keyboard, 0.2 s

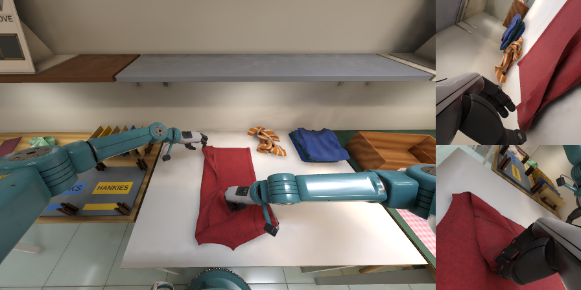R 58 525 202, 0 100 0, -90 0 44, 0, tips 15 41 124, 23 52 126, 5 40 122. L -92 502 479, 15 92 36, -93 26 -26, 32, tips 15 -23 125, 21 -70 126, 4 -70 125. Base. Head 0 46. Camera 1340, 0 72 70, 100 0 0

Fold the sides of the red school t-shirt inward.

R> a5 r8 s1 L> a1
